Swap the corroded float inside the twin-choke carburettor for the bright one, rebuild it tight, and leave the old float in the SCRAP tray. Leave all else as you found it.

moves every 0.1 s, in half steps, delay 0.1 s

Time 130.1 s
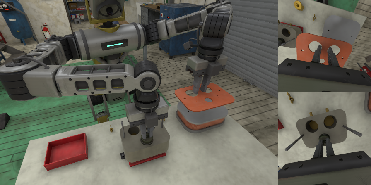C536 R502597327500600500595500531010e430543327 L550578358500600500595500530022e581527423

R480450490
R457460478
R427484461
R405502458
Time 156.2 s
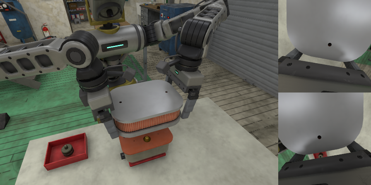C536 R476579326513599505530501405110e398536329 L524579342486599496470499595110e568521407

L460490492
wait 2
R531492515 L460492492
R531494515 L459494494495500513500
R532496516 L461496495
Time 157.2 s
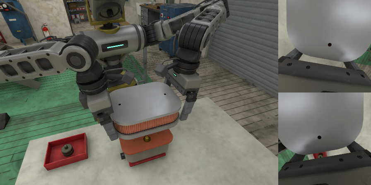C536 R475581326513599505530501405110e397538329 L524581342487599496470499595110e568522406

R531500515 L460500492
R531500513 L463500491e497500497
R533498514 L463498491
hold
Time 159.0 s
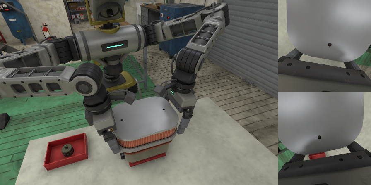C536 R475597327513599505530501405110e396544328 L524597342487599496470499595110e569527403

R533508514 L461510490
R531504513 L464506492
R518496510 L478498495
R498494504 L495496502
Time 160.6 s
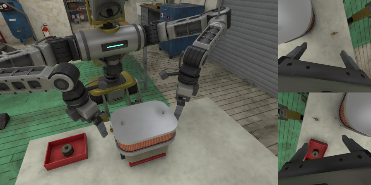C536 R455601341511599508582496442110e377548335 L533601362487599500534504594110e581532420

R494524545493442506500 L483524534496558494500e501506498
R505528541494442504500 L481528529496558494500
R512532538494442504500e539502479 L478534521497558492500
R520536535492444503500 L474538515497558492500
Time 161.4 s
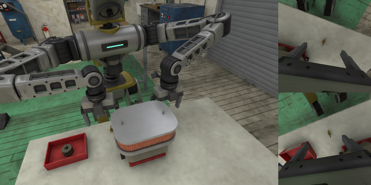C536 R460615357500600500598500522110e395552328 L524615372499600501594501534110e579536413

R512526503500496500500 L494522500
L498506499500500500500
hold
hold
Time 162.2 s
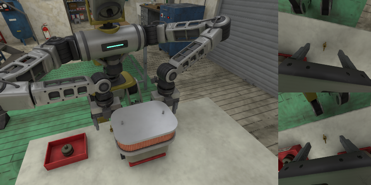C536 R464622358500600500596500528080e400556327 L523622373500600500596500526077e578539410

R500520500 L500520500
R500522500 L499520502
R500522500 L499522502
R499520502 L502520501
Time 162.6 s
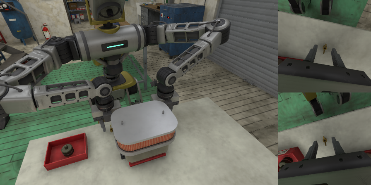C536 R464626358500600500596500528046e400558327 L523626373500600500596500526046e577541409

R500512500 L500512500
L500504500
R500500500
hold
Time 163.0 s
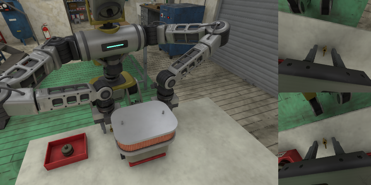C536 R464629358500600500596500528046e400560327 L523629373500600500596500526046e577543408

R500500500500500500460 L500500500500500500460
R500500500500500500460 L500500500500500500460
R500500500500500500463 L500500500500500500472
hold
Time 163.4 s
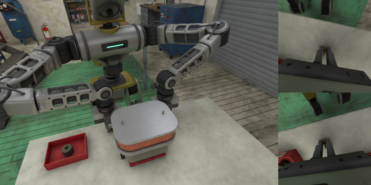C536 R464629358500600500596500528013e400560327 L523629373500600500596500526012e577543408

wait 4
R500498500 L500496500
R500484500 L501482498
R500466500 L501462498
R501446498 L500436500
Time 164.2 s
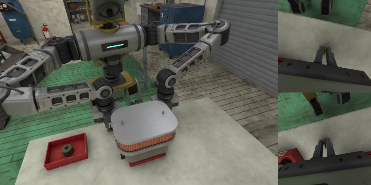C536 R464627358500600500596500528013e400559327 L523626373500600500596500527012e577542409

R501432498 L500416500
R502420496 L500404500e499448523
R502412496 L500400500e498448525
R502408496 L500398500e497452527
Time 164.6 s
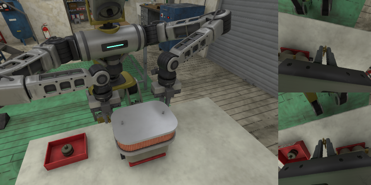C536 R464611358501600500596499528013e399552327 L523607373500600500596500527012e578533414

R502410494e496446505 L500398500e496456524
R500410494e497446507 L499400493e492458518
R503412493 L497406486500498500500e487460510
R509416484 L493430469500482500500e480468491
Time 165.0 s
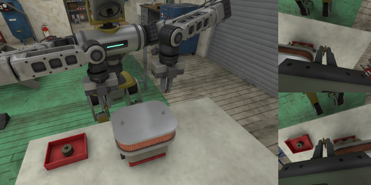C536 R464591357500600500596500528013e398540328 L523585372500600500596500527012e577523419

R519426469 L490456450500464500500e472474473
R532452449 L487482434500456500500e466482457
R543478434500498500500 L486496425500452500500e461488449
R551494426 L485502422500450500500
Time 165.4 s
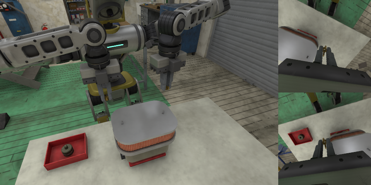C536 R470578349500600501596500528013e400533329 L520577361500600500586500551012e571518414

R551500424498498499500 L485502422500450500500
R547504429 L484502424498452499500
R539506438498498499500 L486504431498456499500
R525514461 L491514455498472499500
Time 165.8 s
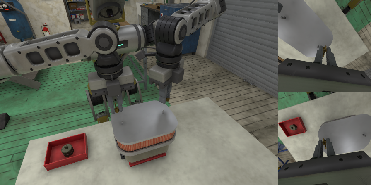C536 R480577333500600501596500530013e408535327 L517577344500600501562499579012e562517402

R514522482 L496520479497486501500
R504516495 L499514493
R501504498 L501506498500500500500
hold
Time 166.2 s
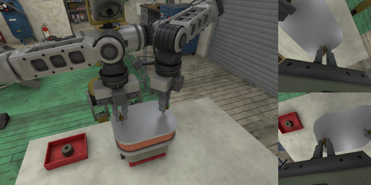C536 R483580329500600500595500530013e411537327 L516580339500600500553501585012e558518398

R500500500
hold
R502504501 L499502502
R503508499 L499506502
R503510499 L501510503
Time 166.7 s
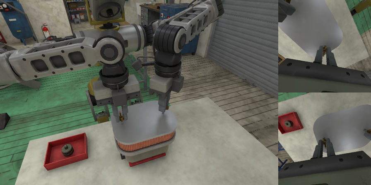C536 R483581329501600500595500530013e411537327 L516581340500600500554500584012e558519397

R500510500 L502510501
R500510500 L500510500
R500512500 L498510499
R500512500 L500512500
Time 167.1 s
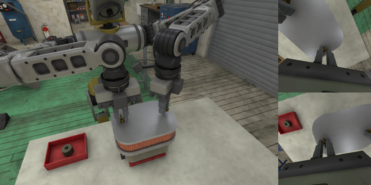C536 R483583329500600500595500530013e411538326 L516583340500600500554500584012e559519397

R500510500 L500510500
R500506500 L500506500
hold
hold
R500502500500500500533 L502502501500500500533
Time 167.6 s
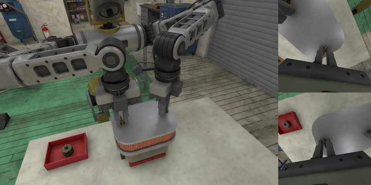C536 R483585329500600500595500530013e411539326 L516585340500600500554500584012e559520397

hold
hold
hold
R498498499 L499496502
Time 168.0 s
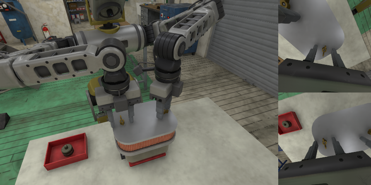C536 R483585329500600500595500530046e411539326 L516585340500600500554500584045e559520397

R493494497 L504492506
R488490497 L507490509
R488488497 L506490511e504488510
R490492487499500502500 L499492517
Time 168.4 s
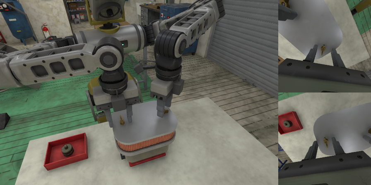C536 R482584329500600500595500530046e410539326 L517584341500600500554500584045e560520398

R492496468 L486496529
R485500463 L487500536
R474502474 L503500534
R467502497 L522500525
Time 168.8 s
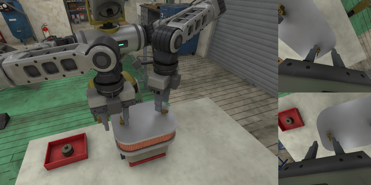C536 R479583323500600500595500530046e408538327 L515583346500600500554500584046e561517401

R462500519 L540500513
R474500537e474492506 L545502491
R492500544 L538502471
R511500541 L523500462
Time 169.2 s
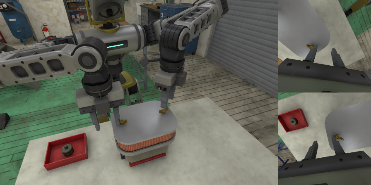C536 R473583326500600499596500530046e401538327 L522583349499600500554500584045e566519405

R528500527 L496500464e476496475
R534500506 L474502474e474496474
R537502483 L461502490e476496479
R526502463 L457502510
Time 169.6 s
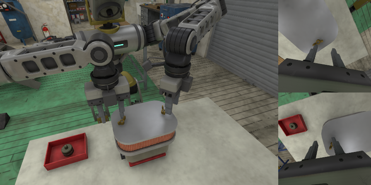C536 R477583331499600500595501530045e406537327 L522583342500600500554500584045e562519401

R509502452 L462502529
R489500459 L477500538
R471500475 L503498538
R465500496 L526500526
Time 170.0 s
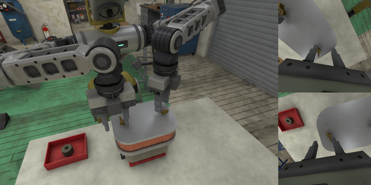C536 R479583323500600500595500530046e408538327 L515583346500600500554500584046e561518401

R462500519 L542500509
R475500535 L543500490
R491500546 L538502471
R513500542 L520502463
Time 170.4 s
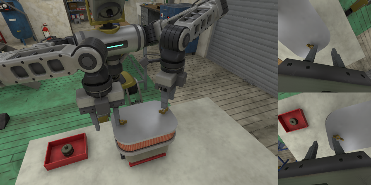C536 R473583326500600499596500529046e401539327 L522583349499600500554500584045e566519405

R529500525 L494502463
R535500504 L474500474e472494473
R538502481 L461500490
R525502461 L456500512
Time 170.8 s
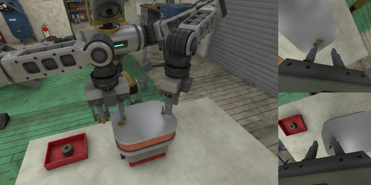C536 R477583331499600500595501530046e406538327 L522583342500600500554500584045e562520401

R507502453 L461500531
R487500460 L478500541
R471500477 L503500538
R466500499 L526500526
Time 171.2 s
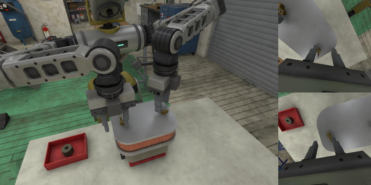C536 R479584323500600500595500530046e408539327 L515583346500600500554500584046e561518401

R465500522 L542500509
R476500537e476492505 L544500488
R493500547 L537500468
R513500540 L518500462
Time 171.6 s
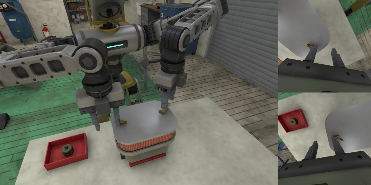C536 R473584326500600499596500530046e401539327 L522583348499600500554500584045e566519405

R529500523 L493502465
R536500502 L473502476
R536502481 L460502492e475490483
R523502460 L455500514
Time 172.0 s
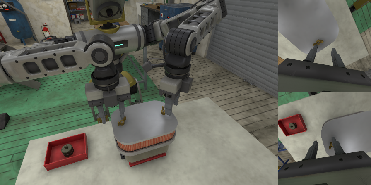C536 R477584331499600500595501530046e406538327 L522583342500600500554500584045e563520400

R505500452 L462500534
R487500460 L481500540
R471500477 L506500537
R465500501 L529500525
